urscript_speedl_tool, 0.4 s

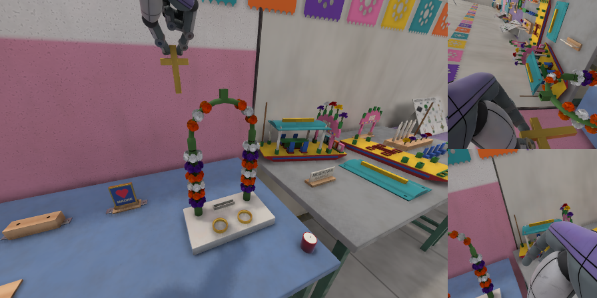R 346 71 129, -71 63 32, 24 -21 95, 42, tips 15 8 124, 15 85 125, 7 44 74, -10 40 66. L -92 -41 349, -22 72 66, -94 3 -35, 2, tips 15 -33 124, 16 -55 126, 6 -44 65, -10 -42 57. Base. Head -6 26. Camera 450, 0 43 90, 100 0 0

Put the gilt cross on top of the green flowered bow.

speedl(in_tool([0.000, 0.000, 0.000, 0.00, 0.00, 0.00]), a=5) # right
rq_move(145) # right
set_thumb([0.000, 0.000, 0.000]) # right
set_index([0.000, 0.000, 0.000]) # right
set_middle([0.000, 0.000, 0.000]) # right
set_ring([0.000, 0.000, 0.000]) # right
speedl(in_tool([-0.055, -0.215, 0.027, 0.01, 0.00, -0.01]), a=5) # left
rq_move(255) # left
set_thumb([0.000, 0.000, 0.000]) # left
set_index([0.000, 0.000, 0.000]) # left
set_middle([0.000, 0.000, 0.000]) # left
set_ring([0.000, 0.000, 0.000]) # left
set_base([0.000, 0.000, 0.000])
set_head([0.00, 0.00])
